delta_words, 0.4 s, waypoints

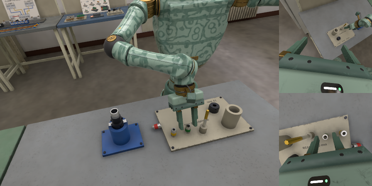R 135 463 377, 9 93 -36, -97 0 -23, 42. L 515 140 558, -33 73 -60, -89 -2 46, 110. Base. Camera 1363, -6 62 78, 100 9 0

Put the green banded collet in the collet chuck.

R near 1 close 41 L right 0 B500500500
